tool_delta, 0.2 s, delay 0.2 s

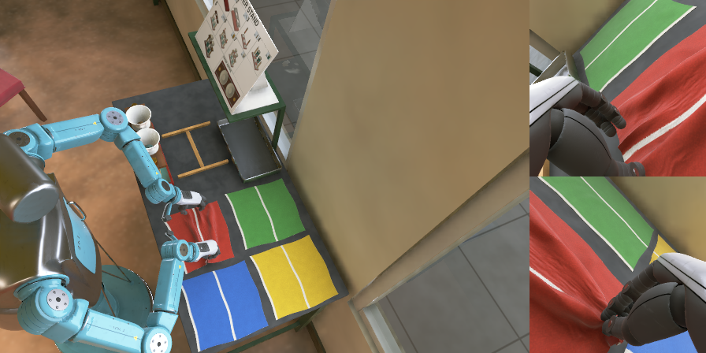R -57 1459 501, 1 100 0, 92 -1 39, 0, tips 13 42 124, 21 51 125, 4 54 124. L -126 1462 680, 0 100 0, -92 0 -39, 43, tips 15 -18 124, 21 -76 125, 4 -77 125. Base. Camera 1500, 9 86 50, 99 -10 0

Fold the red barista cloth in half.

R500500500t506531484i498479490m501493496 L501500509500500500502t500502500i500498500m500500501
